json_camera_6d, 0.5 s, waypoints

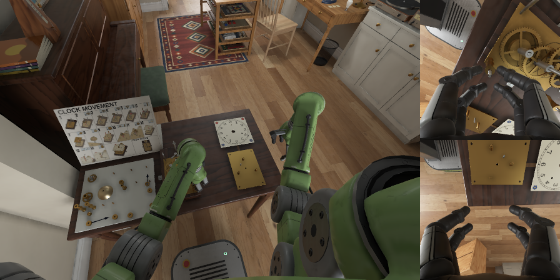R 303 37 765, 0 57 82, -22 -80 56, 69, tips 18 -43 147, 18 42 147, -18 42 147, -18 -42 146. L -59 184 798, 1 57 82, -68 -60 42, 23, tips 19 19 146, 18 -20 146, -18 -12 147, -18 15 146. Base. Camera 858, 0 -57 -82
{"right": {"position": [0.303, 0.037, 0.765], "rotation": [-0.976, 0.177, -0.123, -0.216, -0.803, 0.555], "gripper": 0.069, "thumb": [0.018, -0.043, 0.147], "index": [0.018, 0.042, 0.147], "middle": [-0.018, 0.042, 0.147], "ring": [-0.018, -0.042, 0.146]}, "left": {"position": [-0.059, 0.184, 0.798], "rotation": [-0.731, 0.562, -0.386, -0.682, -0.597, 0.422], "gripper": 0.023, "thumb": [0.019, 0.019, 0.146], "index": [0.018, -0.020, 0.146], "middle": [-0.018, -0.012, 0.147], "ring": [-0.018, 0.015, 0.146]}, "base": [0.000, 0.000, 0.000]}

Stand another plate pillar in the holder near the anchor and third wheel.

{"right": {"position": [0.303, 0.037, 0.764], "rotation": [-0.976, 0.177, -0.123, -0.216, -0.803, 0.555], "gripper": 0.070, "thumb": [0.018, -0.043, 0.146], "index": [0.018, 0.043, 0.147], "middle": [-0.018, 0.043, 0.147], "ring": [-0.018, -0.043, 0.146]}, "left": {"position": [-0.095, 0.163, 0.758], "rotation": [-0.731, 0.560, -0.389, -0.682, -0.602, 0.415], "gripper": 0.028, "thumb": [0.019, 0.022, 0.146], "index": [0.018, -0.022, 0.146], "middle": [-0.018, -0.021, 0.147], "ring": [-0.018, 0.021, 0.146]}, "base": [0.000, 0.000, 0.000]}
